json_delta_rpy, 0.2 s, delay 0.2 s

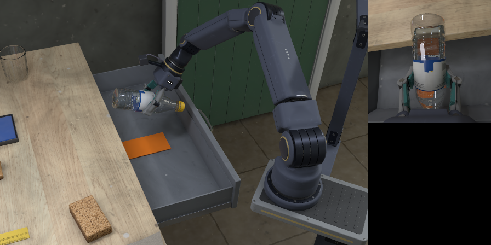R 598 -211 907, 41 47 -78, 66 -74 -9, 60. Camera 42 860 1931, 28 -69 -67, -92 -40 3

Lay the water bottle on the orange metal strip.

{"arm": {"position": {"x": 0.0, "y": -1.6, "z": -38.3}, "rotation": {"roll": -5.0, "pitch": 3.9, "yaw": 0.6}, "grip": 0.53}}
